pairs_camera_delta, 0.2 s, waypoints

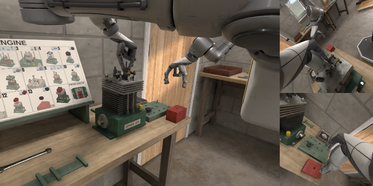R 182 -51 951, -6 95 29, -73 -24 64, 83, tips 10 1 134, 26 101 136, 7 100 135, -11 44 71. L -58 -112 784, -6 95 30, -91 7 -41, 1, tips 16 -38 134, 17 -62 135, 7 -48 67, -11 -47 60. Base. Camera 422, 6 -95 -29

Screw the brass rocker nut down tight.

R: position x=+0 y=+0 z=+0 grip=-1 thumb thumb_x=+0 thumb_y=+1 thumb_z=+0 index index_x=+0 index_y=-1 index_z=+0 ring ring_x=+0 ring_y=+1 ring_z=-1 | L: position x=+0 y=+0 z=+0 rotation rx=+1.5 ry=-21.1 rz=-6.1 grip=+2 thumb thumb_x=+0 thumb_y=+1 thumb_z=+0 index index_x=+0 index_y=-1 index_z=+0 middle middle_x=+0 middle_y=+1 middle_z=+1 ring ring_x=+0 ring_y=+1 ring_z=+0 | base forward=+0 left=+0 turn_left=+0.0
